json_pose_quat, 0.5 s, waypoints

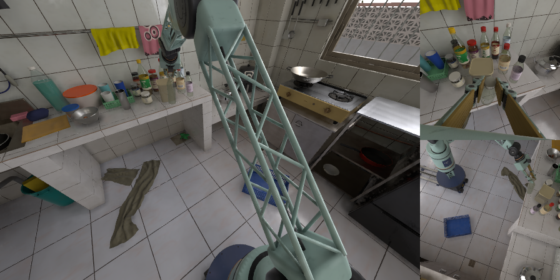R 1166 424 1081, 72 21 -66, 16 -98 -13, 32. Base. Head -4 44. Camera 62 205 1450, 72 -5 -69, -7 -100 0
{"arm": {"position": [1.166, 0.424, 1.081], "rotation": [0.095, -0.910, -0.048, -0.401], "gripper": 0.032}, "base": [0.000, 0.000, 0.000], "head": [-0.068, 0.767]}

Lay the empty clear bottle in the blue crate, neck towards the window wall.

{"arm": {"position": [1.168, 0.533, 1.070], "rotation": [0.078, -0.913, -0.201, -0.347], "gripper": 0.020}}
